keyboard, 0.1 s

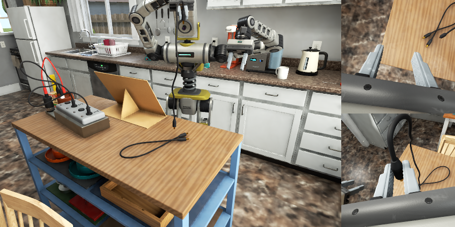R 55 12 1052, 5 54 -84, -100 1 -5, 17. L 280 226 984, -29 83 -48, -85 0 52, 50. Base. Camera 1471, -1 41 91, 100 3 0

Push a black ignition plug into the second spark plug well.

R> x17
